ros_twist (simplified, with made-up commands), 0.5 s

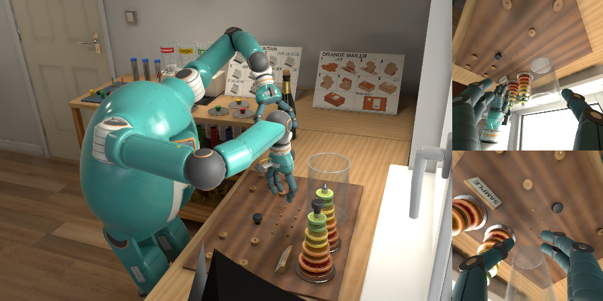R 457 -27 162, 3 9 -100, -78 63 3, 42, tips 0 -30 146, 12 29 147, -12 29 147. L 382 194 273, 39 -41 -82, 73 68 0, 112, tips 0 65 146, 12 -64 147, -12 -63 147. Base. Camera 743 -1146 880, -34 83 -44, 93 35 -6

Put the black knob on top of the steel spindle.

right_twist: {linear: {x: -0.147, y: 0.051, z: -0.134}, angular: {x: -0.16, y: 0.06, z: 0.09}}
right_gripper: {position: 0.042}
right_thumb: {thumb_x: 0.000, thumb_y: 0.000, thumb_z: 0.000}
right_index: {index_x: 0.000, index_y: 0.000, index_z: 0.000}
right_middle: {middle_x: 0.000, middle_y: 0.000, middle_z: 0.000}
left_twist: {linear: {x: 0.000, y: 0.000, z: 0.000}, angular: {x: 0.00, y: 0.00, z: 0.00}}
left_gripper: {position: 0.112}
left_thumb: {thumb_x: 0.000, thumb_y: 0.000, thumb_z: 0.000}
left_index: {index_x: 0.000, index_y: 0.000, index_z: 0.000}
left_middle: {middle_x: 0.000, middle_y: 0.000, middle_z: 0.000}
cmd_vel: {linear: {x: 0.000, y: 0.000}, angular: {z: 0.000}}
